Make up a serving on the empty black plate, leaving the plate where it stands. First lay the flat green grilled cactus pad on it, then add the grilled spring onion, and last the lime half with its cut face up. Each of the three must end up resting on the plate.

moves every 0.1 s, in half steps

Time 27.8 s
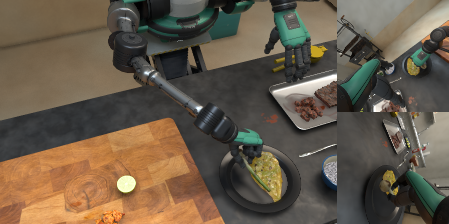C548 R556724403521592466585499552002t515535624i516560625m507545563r490543556l478542551e474680468 L573666442500600500465500594096t515512623i521394624m504394625r487393622l472396602e609658526

R506534484498502501500
R503518492
hold
hold
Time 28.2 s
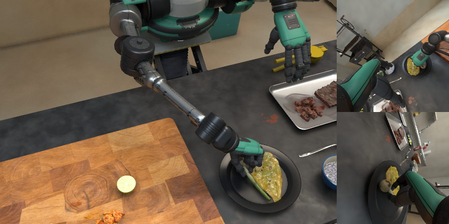C548 R557729401521592465586500551002t515535624i516560625m507545563r490543556l478542551e478683468 L573667442500600500465500594096t515512623i521394624m504394625r487393622l472396602e609658526

hold
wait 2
R500500500
R500506500
R500510500
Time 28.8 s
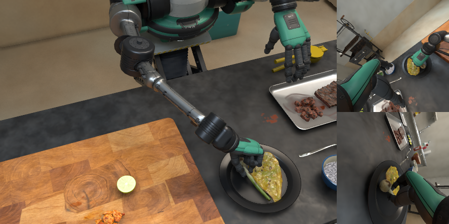C548 R557730401521591465586500551002t515535624i516560625m507545563r490543556l478542551e478683468 L573666442500600500465500594096t515512623i521394624m504394625r487393622l472396602e609658526

R500512500
R501510502
R498498501
hold
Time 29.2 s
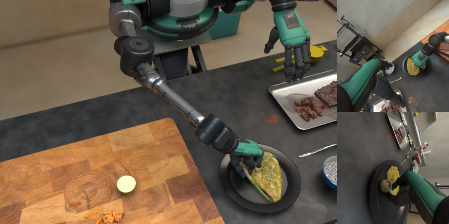C548 R557730401521591465586500551002t515535624i516560625m507545563r490543556l478542551e478684468 L573666442500600500465500594096t515512623i521394624m504394625r487393622l472396602e609658526

hold
hold
hold
hold
Rt501507498i501492497
